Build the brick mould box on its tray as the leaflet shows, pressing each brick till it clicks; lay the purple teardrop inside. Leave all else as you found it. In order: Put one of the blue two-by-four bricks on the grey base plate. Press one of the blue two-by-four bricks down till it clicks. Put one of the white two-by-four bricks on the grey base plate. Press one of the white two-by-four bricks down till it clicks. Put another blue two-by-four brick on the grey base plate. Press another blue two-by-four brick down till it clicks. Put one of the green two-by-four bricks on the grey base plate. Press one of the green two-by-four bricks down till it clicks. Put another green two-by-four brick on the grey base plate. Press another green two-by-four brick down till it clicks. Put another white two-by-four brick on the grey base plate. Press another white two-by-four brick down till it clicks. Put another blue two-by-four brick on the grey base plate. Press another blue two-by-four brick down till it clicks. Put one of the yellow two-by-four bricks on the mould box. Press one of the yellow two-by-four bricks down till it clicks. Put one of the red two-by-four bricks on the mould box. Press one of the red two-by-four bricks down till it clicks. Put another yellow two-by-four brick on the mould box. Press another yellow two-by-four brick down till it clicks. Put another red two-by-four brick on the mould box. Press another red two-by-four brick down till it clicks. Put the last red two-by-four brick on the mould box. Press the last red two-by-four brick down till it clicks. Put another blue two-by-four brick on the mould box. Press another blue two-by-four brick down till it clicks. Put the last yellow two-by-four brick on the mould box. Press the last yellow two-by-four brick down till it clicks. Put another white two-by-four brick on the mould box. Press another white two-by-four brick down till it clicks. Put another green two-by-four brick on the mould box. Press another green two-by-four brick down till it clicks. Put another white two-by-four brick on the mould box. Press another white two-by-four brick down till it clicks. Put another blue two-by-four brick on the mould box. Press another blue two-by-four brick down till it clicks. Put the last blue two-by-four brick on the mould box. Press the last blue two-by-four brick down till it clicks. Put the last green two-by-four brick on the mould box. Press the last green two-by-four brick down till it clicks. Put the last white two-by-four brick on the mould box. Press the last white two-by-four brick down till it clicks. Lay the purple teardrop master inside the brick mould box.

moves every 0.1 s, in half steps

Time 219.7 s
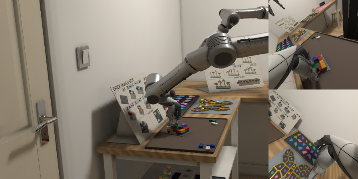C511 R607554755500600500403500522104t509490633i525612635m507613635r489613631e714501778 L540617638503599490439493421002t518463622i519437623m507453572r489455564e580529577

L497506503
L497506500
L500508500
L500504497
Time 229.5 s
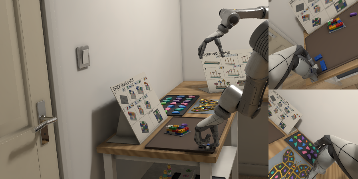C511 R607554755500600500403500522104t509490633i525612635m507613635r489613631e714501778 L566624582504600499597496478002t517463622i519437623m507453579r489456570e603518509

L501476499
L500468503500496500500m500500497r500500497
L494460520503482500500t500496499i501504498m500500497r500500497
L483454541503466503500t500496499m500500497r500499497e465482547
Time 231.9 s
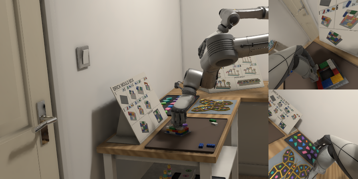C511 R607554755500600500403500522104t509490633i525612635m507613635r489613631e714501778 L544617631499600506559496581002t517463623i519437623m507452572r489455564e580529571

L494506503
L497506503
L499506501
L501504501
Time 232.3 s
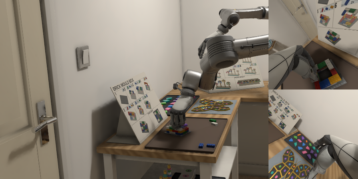C511 R607554755500600500403500522104t509490633i525612635m507613635r489613631e714501778 L543619632499600507559495581002t517463623i519437623m507452572r489455564e580530571

L504504502
L506504506497500503500
L507502507494500506500
L506502506
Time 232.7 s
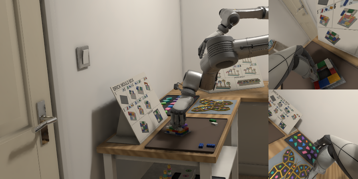C511 R607554755500600500403500522104t509490633i525612635m507613635r489613631e714501778 L543619633497600505559497581002t518462622i519437623m507452572r489455564e580530573

hold
hold
L503502500
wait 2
Lt500498499i500502499
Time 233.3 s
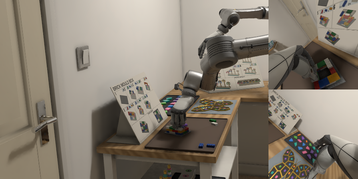C511 R607554755500600500403500522104t509490633i525612635m507613635r489613631e714501778 L543619633497600504559499581002t518462622i519437623m507452572r489455564e580530574

L503500500t500499500i500500501
Lt500501500i500499500
L504496499497502500500
L506490492494508497500t500502500i500499500
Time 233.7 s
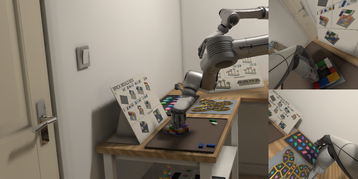C511 R607554755500600500403500522104t509490633i525612635m507613635r489613631e714501778 L544618633497600503560499580003t517463622i519435623m507452572r489455564e580530574

L507486487492514494500t500502500i500498500e499482499
L506488489494512494500t500503500m500500502r500500501e499486499
Lm500501505r500501504e500494503
Li500499500m500501506r500501505
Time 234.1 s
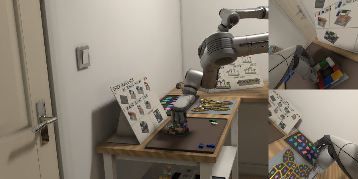C511 R607554755500600500403500522104t509490633i525612635m507613635r489613631e714501778 L544617632500600500565500576007t517466622i519434623m507453575r489456567e580527573

Li499499500m500501505r500501505
hold
Lm500500502r500500502
L502496496
hold
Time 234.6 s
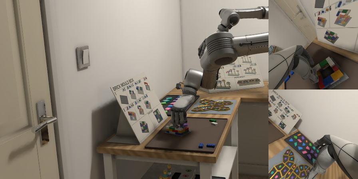C511 R607554755500600500403500522104t509490633i525612635m507613635r489613631e714500778 L544617632500600500565500576007t517466622i518432623m507453579r489457571e580527573

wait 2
Lt500497500i500503500
Lt501495500i501505500
hold
Lt501495500i501505500
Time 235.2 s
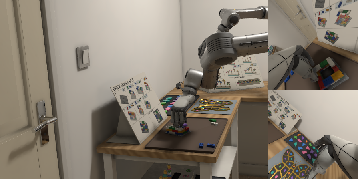C511 R607554755500600500403500522104t509490633i525612635m507613635r489613631e714500778 L544617632500600500565500576001t518462622i519436624m507453580r489457571e580527573

Lt501495500i500505500
Lt501495500i500505500
Lt501495500i500505500
Lt500499500i500501500
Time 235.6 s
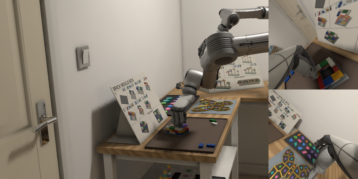C511 R607554755500600500403500522104t509490633i525612635m507613635r489613631e714500778 L544617632500600500565500576000t518456622i519441624m507453580r489457571e580527573

L503504497t500494498i501506497m500500499r500500499
L503514497t502485494i503514492m500500497r500500497
L500522497t503478489i505521487m500500496
L501526499t502483492i503516491r500500497
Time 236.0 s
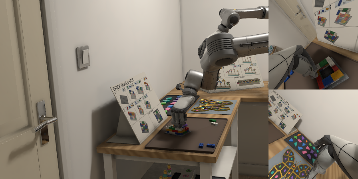C511 R607554755500600500403500522104t509490633i525612635m507613635r489613631e714500778 L544618632500600500565500576000t519454621i520444622m507453577r489457569e580528574

L503532497t502483492m500500497r500500497
L502536496t502482492i503516491m500500497r500500497
L502536496t502481492m500500497r500500497
Lt502481492i503517491m500500497r500499497
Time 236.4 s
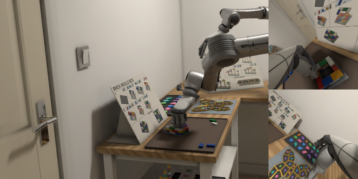C511 R608554755500600500403500522104t509490633i525612635m507613635r489613631e713501778 L544619632499600501565500576000t519455620i520445621m507453573r489456565e580530574

Lt502480492m500500497r500499497
Lt502479492i503518491m500500497
L503534497499500499500t502478491i503518490m500499498r500499498
Lt502478491m500499498
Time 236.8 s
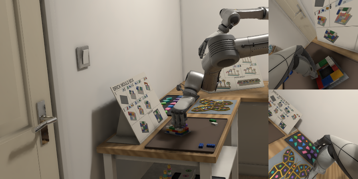C511 R608554755500600500403500522104t509490633i525612635m507613635r489613631e713501778 L544619632499600501565500576000t519455620i521445620m507453570r489455562e580530573

Lt502478491i503519490r500499499
L502522496t502481493i503516492
L502502496t500493498i500504498m500501505r500501504
L503486497t498508502i498490503m500502508r500501506e498484504
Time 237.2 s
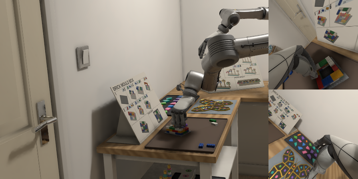C511 R607554755500600500403500522104t509490633i525612635m507613635r489613631e713501778 L544619632499600501565500576000t519455620i520445621m507453569r489455562e580529573

L503476497t498513502i498485503m500501506r500501506
L512466486500498500500r500501506
L526466467500494500500m500500502r500501505
L541474444500488500500m499499505
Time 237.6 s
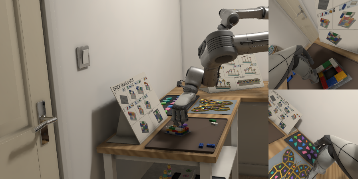C511 R607554755500600500403500522104t509490633i525612635m507613635r489613631e714500778 L546613629499600500564500577009t517467622i518431624m507454576r490456570e580525570

L550484425500486500500t500501500
L556490416499484499500t500501500e506484436
L557496415499484499500
L560500415499484499500
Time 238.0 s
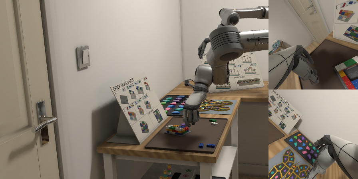C511 R607554755500600500403500522104t509490633i525612635m507613635r489613631e714500778 L557611613499600500555500583011t517468622i518430624m506453580r489457571e581521556

L561506414499484499500
L559510417499484499500
L556516419499484499500e521524430
L547522430500486497500e529558426
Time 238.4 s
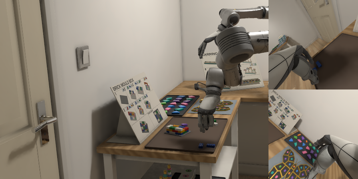C511 R607554755500600500403500522104t509490633i525612635m507613635r489613631e714500778 L567612598499600500547501588011t517468622i518430624m506453580r489457571e585523541

L534522448499490499500e528570437
L521516467500494500500e522556462
L510510485500496500500
L503502497
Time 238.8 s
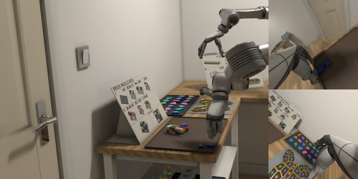C511 R607554755500600500403500522104t509490633i525612635m507613635r489613631e714501778 L573616589500600500541500591011t517468622i518430624m506453580r489457571e589534531

hold
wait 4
L501500499
hold
hold
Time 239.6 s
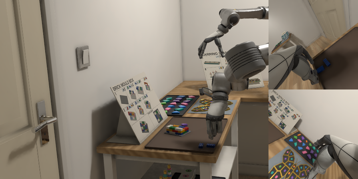C511 R607554755500600500403500522104t509490633i525612635m507613635r489613631e714501778 L573616589500600500541500591011t517468622i518430624m506453580r489457571e589534532

L496512501
L490524504
L490530504
L493530501
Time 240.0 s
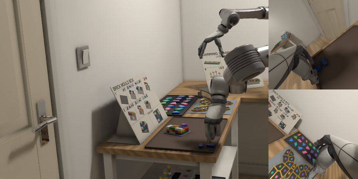C511 R607554755500600500403500522104t509490633i525612635m507613635r489613631e714501778 L571620590500600500541500591011t517468622i518430624m506453580r489457571e589537533

L497526500
L499518499
L501510499
L501506499
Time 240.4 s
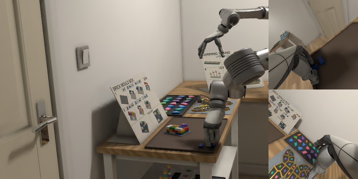C511 R607554755500600500403500522104t509490633i525612635m507613635r489613631e714501778 L571625590500600500541500591011t517468622i518430624m506453580r489457571e589540534

hold
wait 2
Lt500497500i500503500
Lt501495500i500505500
hold
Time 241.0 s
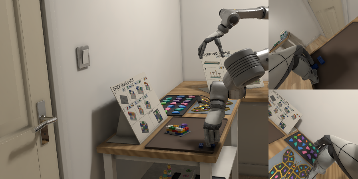C511 R607554755500600500403500522104t509490633i525612635m507613635r489613631e714501778 L571625590500600500541500591008t517466622i518432624m506453580r489457571e589540534

Lt501495500i501505500
Lt500498500i500503499m500500499r500500499
Lt500496499i500505498m500500497r500500497
L502496496t500497499i500504498m500500496
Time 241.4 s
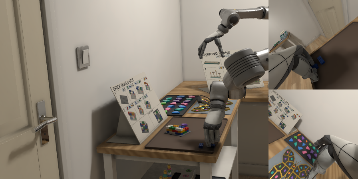C511 R607554755500600500403500522104t509490633i525612635m507613635r489613631e714501778 L571625590500600500541500591003t517463622i518435624m506453579r490457570e589540534

L502490496t501496499i501504499r500500497
L501482499m500500497r500500497
L501474499t500496499m500500497r500500497
L498466504500510500500t500496499i500503499m500500497r500499497
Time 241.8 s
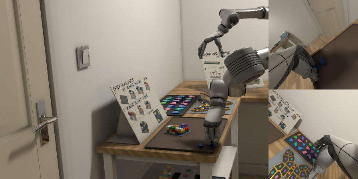C511 R607554755500600500403500522104t509490633i525612635m507613635r489613631e714501778 L571622590500600500541500591001t518462622i519436624m507453575r490456566e589538533

L494464514500526500500t500496499m500500497
L489466527500542503500t500496499i500504499r500499498e493468507
L483468541500554503500
L479472550500560503500
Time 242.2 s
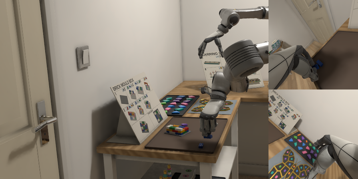C511 R607554755500600500403500522104t509490633i525612635m507613635r489613631e714501778 L568615596499600500564501577001t518462622i519436624m507453572r489455564e588532534

L477478555503562503500
L476484556503564503500t500497499i501503498m500500501r500500501e496480507
L475490555503564503500t500498499m500500502r500500502e497482506
L475494557503562503500i500502499m500500503r500500503e497484506
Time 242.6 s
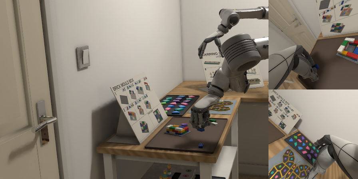C511 R607554755500600500403500522104t509490633i525612635m507613635r489613631e714501778 L563612608497600501591502542001t518462622i519436624m507453572r489455564e587528536

L475496557504562504500t500498499e499484501
L475498557506562503500t500496499i500503499r500500501
L473500556506562503500t500496499i501504498m500499499r500500499
L473502556506562503500t500496499r500500498
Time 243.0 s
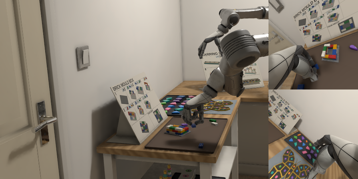C511 R607554755500600500403500522104t509490633i525612635m507613635r489613631e714500778 L558611620497600504600503499001t518462622i519436624m507453574r489455566e586525536

L475506555504564502500t500496499i501505498m500499498e500494500
L475508555506562500500t500496499m500500499e496496510
L476512553506558500500t500496499i500504499e495500513
L479512545506550500500t500497499i500503499e494504517
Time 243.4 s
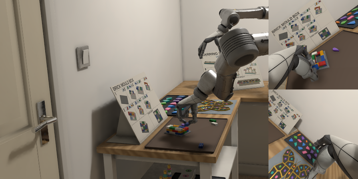C511 R607554755500600500403500522104t509490633i525612635m507613635r489613631e714501778 L552613632499600506590504456001t518462623i519436624m507452572r489455565e586524538

L484512532506540500500t500497499m500500501r500500501e495506513
L490510518506526500500t500498499i500502499m500500502
L497506506t500498499m500500503r500501502
Lm500500503r500501502
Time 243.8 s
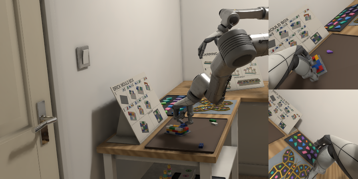C511 R607554755500600500403500522104t509490633i525612635m507613635r489613631e714501778 L550615637500600509579505439001t518462622i518436624m507453574r489456566e585524540

L503498497500500500500t500499499i500502499m500500503r500501503
hold
Lm500500502
L500500497t500497499i501503498m500500501
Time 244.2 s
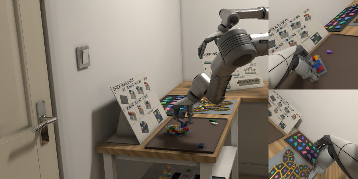C511 R607554755500600500403500522104t509490633i525612635m507613635r489613631e714501778 L550615637500600509579505439001t518462622i519436624m507453577r490457569e585524540

Lt500496499i501504498m500500499r500499498
Lt500496499m500500497
L499500499500500497500t500495499m500500497r500500497
L494500500497502491500t500495499m500500497r500499497
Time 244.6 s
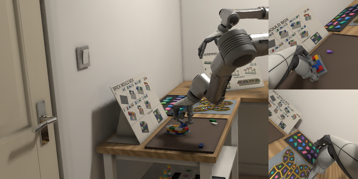C511 R607554755500600500403500522104t509490633i525612635m507613635r489613631e714501778 L550616637501600509579504439001t518462622i519436624m507453575r490456566e585524540

L493500501497504491500t500496498m500500497
hold
L500502497499500496500t500497499
L499506496496500493500t500496499
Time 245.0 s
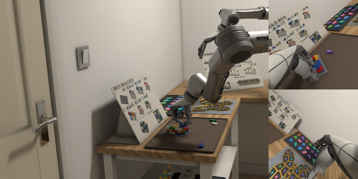C511 R607554755500600500403500522104t509490633i525612635m507613635r489613631e714501778 L549616638506600507578500438001t518462622i519436624m507453572r489455564e584521543

L496510496494500494500t500496499
L494508494t500495498
L496506493t500496498
L497506494t500496498
